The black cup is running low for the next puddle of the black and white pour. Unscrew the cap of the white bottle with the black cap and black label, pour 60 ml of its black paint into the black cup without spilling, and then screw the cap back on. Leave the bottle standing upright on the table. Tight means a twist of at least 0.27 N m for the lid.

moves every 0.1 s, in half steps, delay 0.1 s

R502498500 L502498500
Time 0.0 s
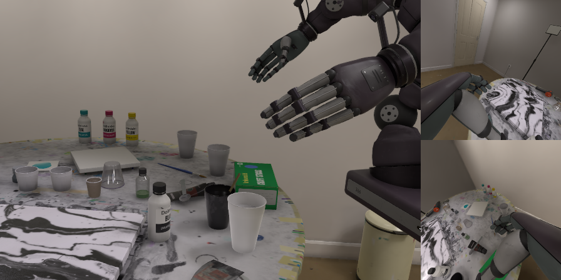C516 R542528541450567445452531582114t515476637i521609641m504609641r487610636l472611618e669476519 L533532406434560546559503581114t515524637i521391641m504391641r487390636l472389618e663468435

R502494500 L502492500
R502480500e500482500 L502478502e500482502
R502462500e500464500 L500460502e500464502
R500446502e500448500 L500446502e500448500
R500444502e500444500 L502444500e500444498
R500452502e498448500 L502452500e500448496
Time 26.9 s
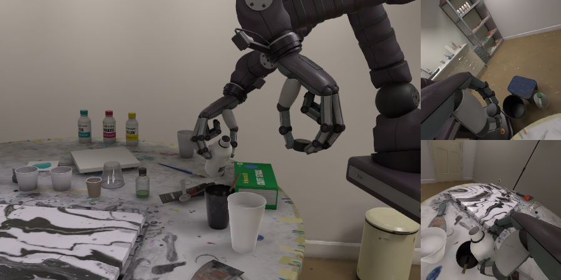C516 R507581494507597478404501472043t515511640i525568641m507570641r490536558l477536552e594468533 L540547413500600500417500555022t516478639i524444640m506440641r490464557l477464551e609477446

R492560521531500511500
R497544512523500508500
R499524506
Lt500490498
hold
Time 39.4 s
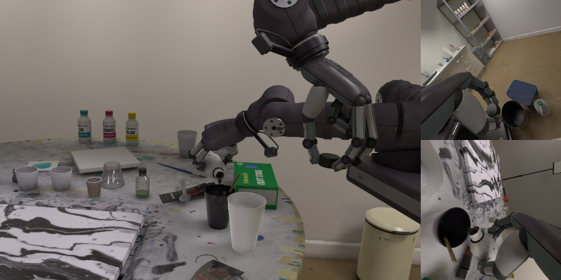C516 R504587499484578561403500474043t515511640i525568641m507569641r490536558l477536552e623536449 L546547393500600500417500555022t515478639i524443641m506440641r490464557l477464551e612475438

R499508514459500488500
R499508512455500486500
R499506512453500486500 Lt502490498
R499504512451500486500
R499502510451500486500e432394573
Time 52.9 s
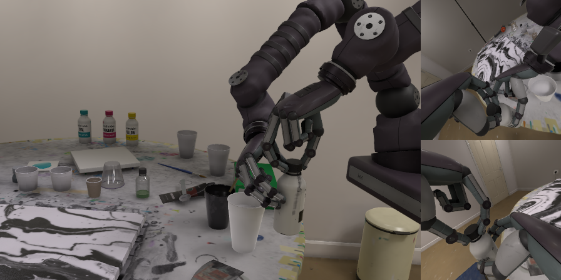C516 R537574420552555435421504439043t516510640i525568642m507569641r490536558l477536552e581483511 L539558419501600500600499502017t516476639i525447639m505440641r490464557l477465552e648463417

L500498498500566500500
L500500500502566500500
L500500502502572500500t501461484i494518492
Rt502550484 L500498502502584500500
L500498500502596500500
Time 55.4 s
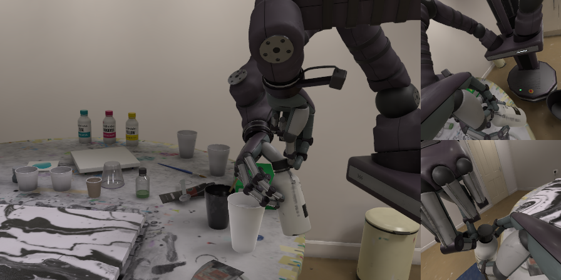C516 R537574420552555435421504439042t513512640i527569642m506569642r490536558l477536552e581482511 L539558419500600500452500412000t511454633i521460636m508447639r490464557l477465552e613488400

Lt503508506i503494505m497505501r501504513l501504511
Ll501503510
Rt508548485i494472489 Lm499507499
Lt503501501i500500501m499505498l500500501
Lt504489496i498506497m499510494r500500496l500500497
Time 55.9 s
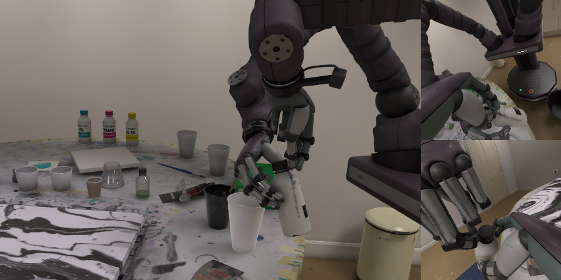C516 R537574420553555435421504439042t512512640i526568642m506569642r490536558l477536552e580483511 L539558419500600500452500412000t513460639i524455640m507447642r491468570l478468563e613488400

Lt503496499i499502499m499506497r500500496
Lt502499500i499501499m499504498l500500497
Lr500499496l500499497
hold
Ll500499498
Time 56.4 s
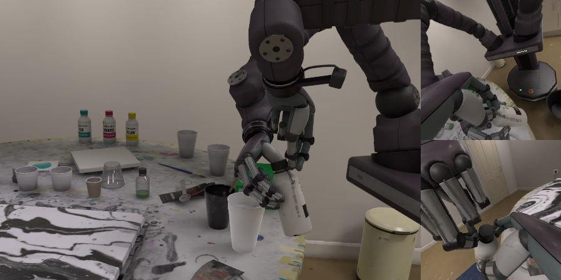C516 R537574420553555435421504439042t513512640i526569642m506569642r490536558l477536552e580483511 L539558419500600500452500412000t513459639i523455640m506448642r491467565l478468558e613488400

Lt502500500i500501500r500499499
hold
Rt507548485i494471489
hold
hold
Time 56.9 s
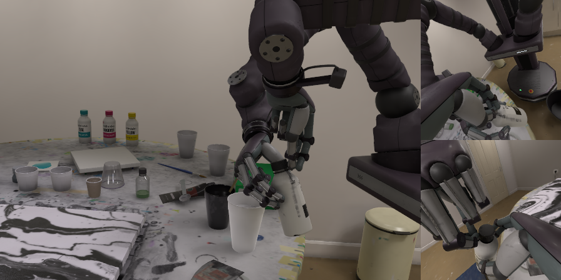C516 R537574420553555435421504439042t513512640i526569642m506569642r490536558l477536552e580483511 L539558419500600500452500412000t513459639i524455641m506448642r491466563l478467557e613488400

hold
hold
hold
hold
hold
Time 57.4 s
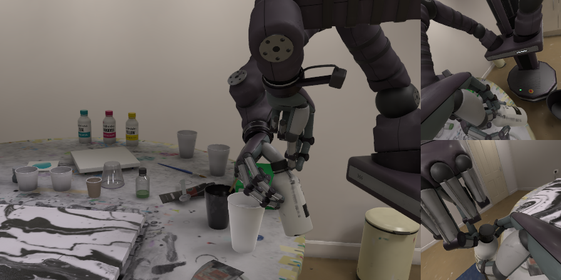C516 R537574420553555435421504439042t514511640i525569642m506569642r490536558l477536552e580483511 L539558419500600500452500412000t513459639i524455641m506448641r491466563l478467557e613488400

hold
hold
L500496500500492500500t502501500i500499500r500500501
L500490500500482500500t502510501i502491501m500496499r500501503l500500502
L500482500500468500500t501524501i502478501m500484499r500502505l500501504
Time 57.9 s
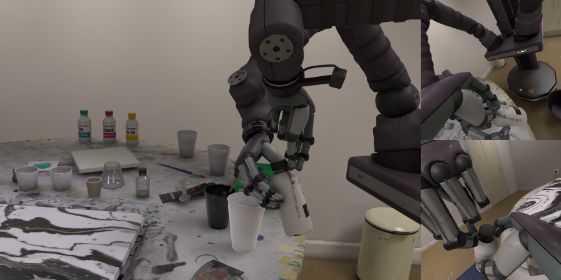C516 R537574420553555435421504439042t514511640i525569642m506568642r490536558l477536552e580483511 L539558419500600500453500412000t513459639i524455641m506448641r491466563l478467557e613488400

L500476502500458500500t501530501i501474501m500484499r500502506l500501505
L499472506500452500500i499479499m500481499l500501504
L498476504500450500500t501511500i498490499m499486500
L498480506500448500500m500491500
L493482507500448502500m500499500
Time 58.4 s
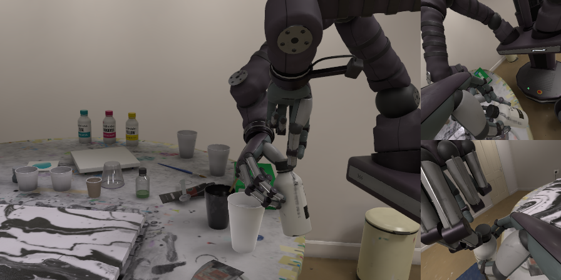C516 R538574420553555435421503439042t514511640i525568642m506568642r490536558l477536552e581482511 L539554419500600500477500403049t514490640i524426641m506425640r491468570l478468563e618484400

L493486509500448502500m500503500
L491488511500450502500
L491492511500450500500
L491494511502450500500
L493496511500448500500
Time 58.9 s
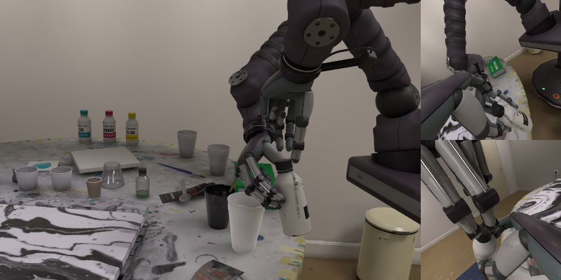C516 R538574420552555435421503439042t514511640i525568642m506568642r490536558l477536552e581482511 L537552420500600500513500401050t515491640i524426641m506425640r491468570l478468563e625478401

L495498510500450500500
L497498508500456502500
L498498504500466502500
L500498504500480502500
L500498502500490500500
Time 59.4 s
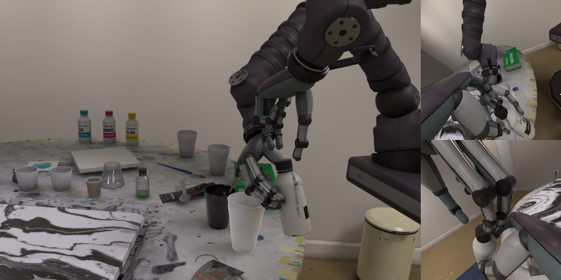C516 R538574420552555435421503439042t514511640i525568642m506568642r490536558l477536552e581482511 L535551422500600500544500410050t515491640i524426641m506425640r491468570l478468563e631474404

L502498502500496500500
Rt506549485i495470488
L502498502
hold
hold
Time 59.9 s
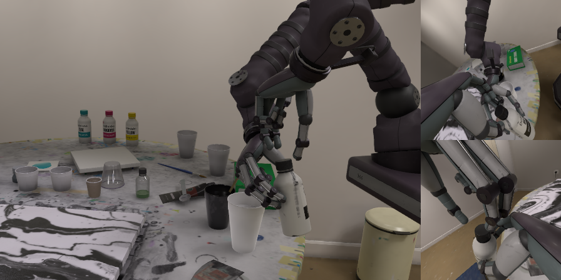C516 R537574420552555435421503439042t514511640i526568642m506568642r490536558l477536552e581482511 L535551422500600500548500412050t515491640i524426641m506425640r491468570l478468563e632473404

hold
L500498504
hold
hold
L502498502
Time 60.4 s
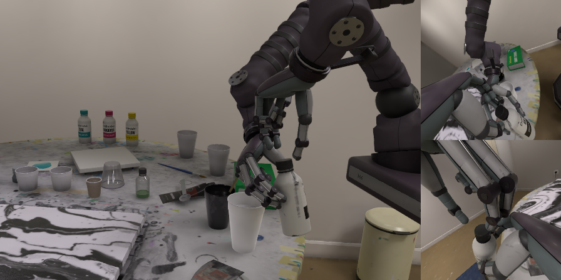C516 R538574420552555435421503439042t514511640i526568642m506568642r490536558l477536552e581482511 L535551422500600500548500412050t515491640i524426641m506425640r491468570l478468563e632473404

hold
hold
L506508501
L508516499
L510526497
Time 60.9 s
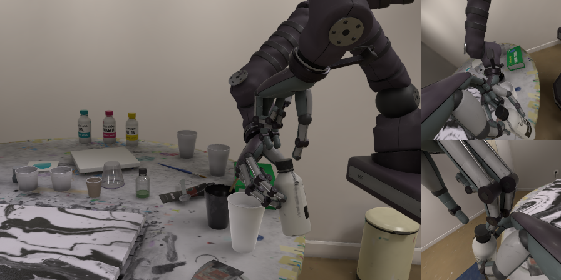C516 R537574420552555435421503439042t514511640i526568642m506568642r490536558l477536552e581482511 L535552422500600500548500412050t515491640i524426641m506425640r491468570l478468563e632473404

Rt507549484 L508530495
L506530495
L506526495
L507516493
L509508489
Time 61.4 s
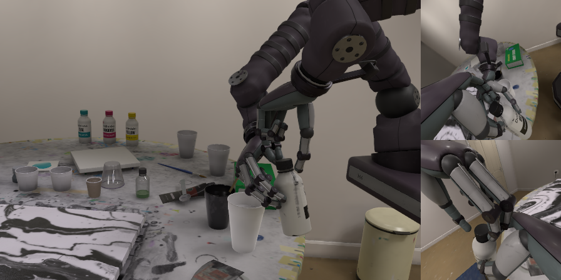C516 R537574420552555435421503439042t515510640i526568642m506568642r490536558l477536552e581482511 L536557421500600500548500412050t515491640i524426641m506425640r491468570l478468563e632474403

L511502487
L513498487
L513496487
L513496485
L515496485
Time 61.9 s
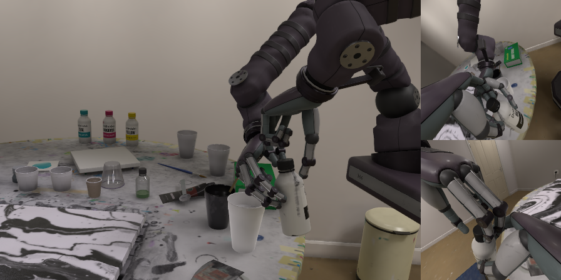C516 R538574420552555435421503439042t516510640i527568642m506568641r490536558l477536552e581482511 L538558418500600500548500412051t515491640i524425641m506424641r491468570l478468563e633474402

Ri493470487m499476490 L515496485m500502500
L513496487
Lm501504500
L502498502
Rt502550485i496470488m500478492 L495498514t500497500m500502500
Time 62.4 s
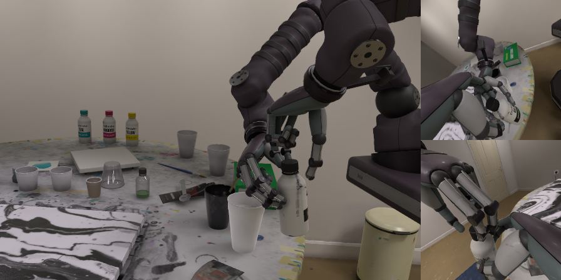C516 R538574419552556436421503439042t518510640i523568642m505567640r490536558l477536552e581482511 L540558415500600500548500412052t515491640i524425641m506423641r491468570l478468563e635473402

L492500519t500492499i499505499m500505498r500500499l500500499
L492500519t501480497i499511497m500511496r500499497l500500497
L497498514t502470493i498516496m500516494r500500496
Lt502475494m500514496r500500496l500500497
Rt501550485 Lt499516502i501494502m500497502r500500503l500500502
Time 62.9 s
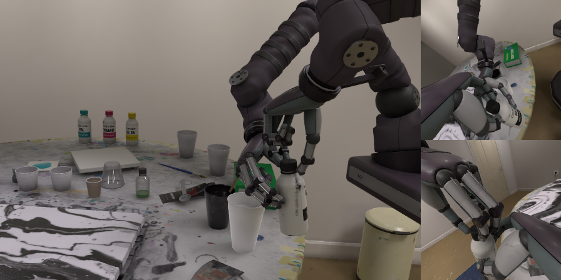C516 R538574420552556435421503439042t517510640i522568642m505567641r490536558l477536552e581482511 L538558418500600500548500412025t516472637i523434639m506431638r491468567l478468560e634473402

Lt498522503i501492503m500496503l500500503
Lt498524503i502491503m500495503r500500504
Lt500508501i501497501
Lt500499500i500501499
Lt501495500m500502499
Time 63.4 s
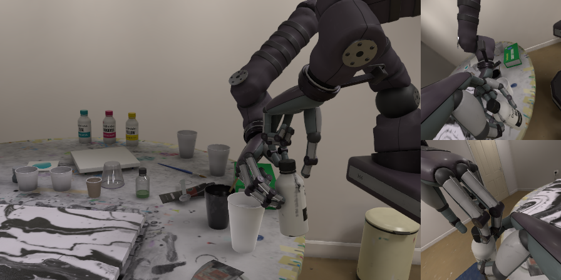C516 R538574420552556435421503439042t514510640i522568642m505567641r490536558l477536552e581482511 L538558418500600500548500412052t514492640i524426642m506426642r491468570l478468563e634473402

Lt500497500
Rt503550484i498471488 Lm500503498
hold
Lm500503499
Lm500503499
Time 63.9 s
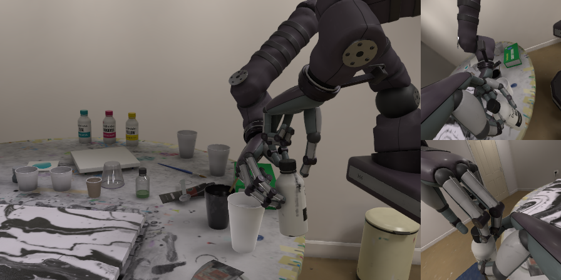C516 R537574420552556435421503439042t513510640i524568642m506568641r490536558l477536552e581482511 L539558418500600500548500412046t515488640i524428640m506427641r491468570l478468563e634473402

hold
Li500501500m500504499
hold
hold
hold
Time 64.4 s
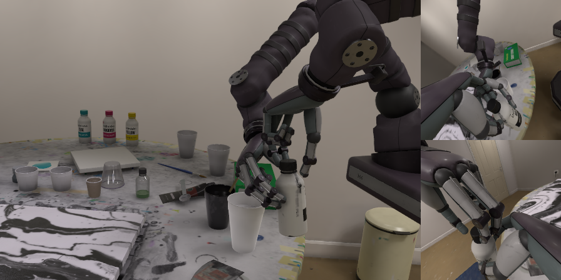C516 R538574420552556435421503439042t513510640i525567642m506568641r490536558l477536552e581482511 L539558418500600500548500412045t515488640i524428640m506428641r491468570l478468563e634473402

Lm500503498
hold
hold
Lm500503499
hold
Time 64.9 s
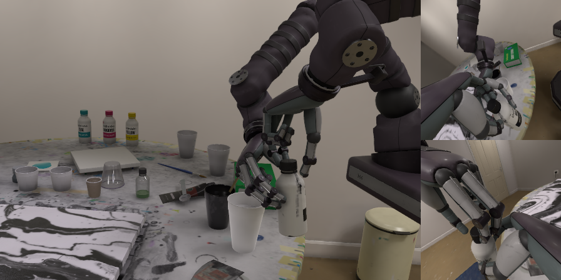C516 R538574420552556435421503439042t513510640i525567642m506568641r490536558l477536552e581482511 L539558418500600500548500412044t515488640i524429640m506428640r491468570l478468563e634473402

hold
hold
hold
hold
R500498504502500502500t506550484m500477491 L500498502500504500500m500504500
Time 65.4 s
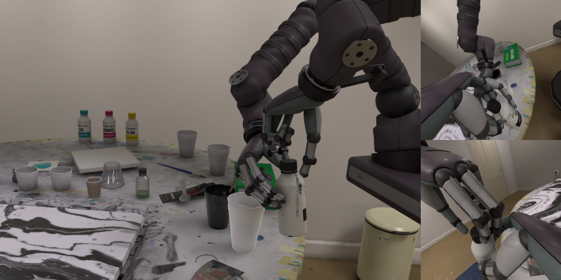C516 R538574420552556435421503439042t513510640i525567642m506568641r490536558l477536552e581482511 L539558418500600500548500412044t515488640i524429640m506428640r491468570l478468563e634473402

R498496504503500506500 L498498504500510500500
R496494506509500515500 L495498508500522500500
R493494507512502521500 L493500509500532500500
R493494509514502523500 L493500511500538500500
R493494507512502523500e527482490 L493500511500536500500m500501499
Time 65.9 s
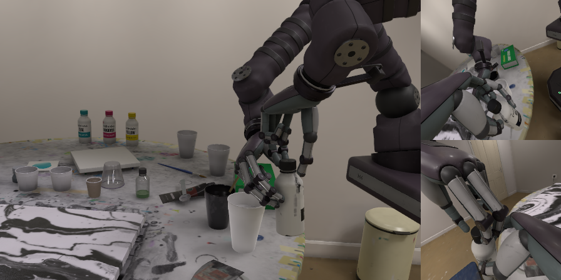C516 R537574420549561438421501439042t513510640i525567642m507568641r490536558l477536552e583481511 L538558419500600500539500408043t515488640i524429640m506430641r491468570l478468563e631475402

R496494506511500517500e521486490 L495500510500530500500
R498494504507500513500 L497500508500520500500
Rt508550485i495471488 L500498504500512500500m500499500
Lm500498501
Lm500497501
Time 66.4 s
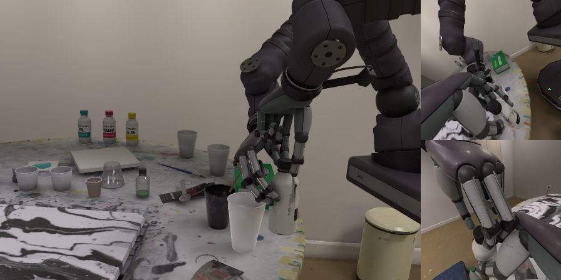C516 R535574421540571442420496440042t513510640i525567641m507568642r490536558l477536552e587478510 L536558420500600500520500402043t515488640i524429640m506431640r491468570l478468563e625479401

hold
Lm500497500
hold
hold
hold
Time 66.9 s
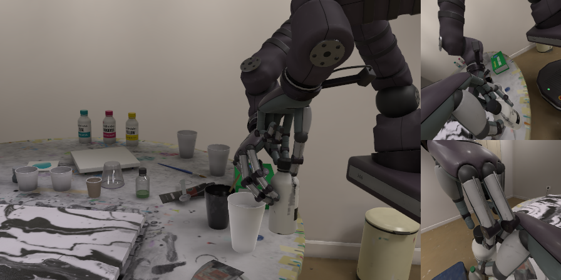C516 R535574422540571442420496440042t514510640i525567641m507568642r490536558l477536552e587478510 L536558420500600500520500402044t515488640i524429640m506429640r491468570l478468563e625479400

hold
hold
R502498502500500498500 L504500502500494500500m501498501
R500500502496500496500 L504500500500488500500
R500502504491500489500 L508500497500478500500
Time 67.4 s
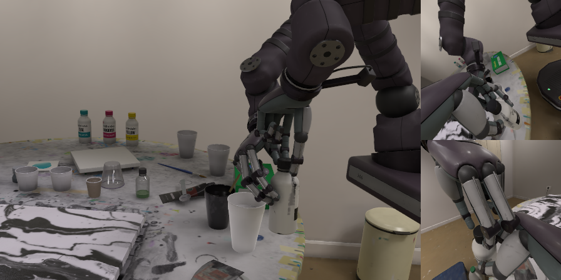C516 R535574422540570442420496440042t514510640i525567641m507568642r490536558l477536552e586478510 L536558420500600500521500402044t515488640i524429640m506429640r491468570l478468563e626478401

R498502504485500485500 L511500493500470500500
R498504506481500482500 L513500487500466502500
R499504506481500482500 L513498483498464502500m499501500
R499502506485500485500 L513498483498466500500m499503499
L513498483500470500500
